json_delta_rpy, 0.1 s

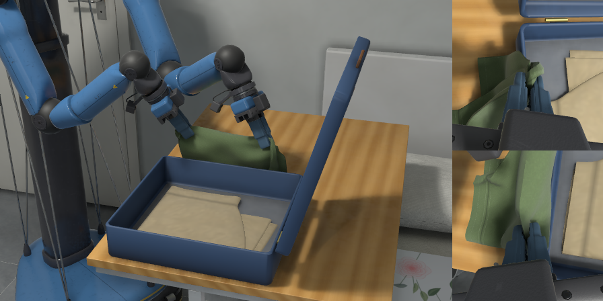R 506 60 158, 31 46 -84, 72 -69 -11, 7. L 688 162 158, 53 6 -85, 25 -96 9, 8. Base. Camera 1678 -914 886, -65 61 -46, 69 72 -1

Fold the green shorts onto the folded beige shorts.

{"right": {"grip": 0.05}, "base": {"forward": 13.3, "left": -23.9, "turn_left": 0.1}}
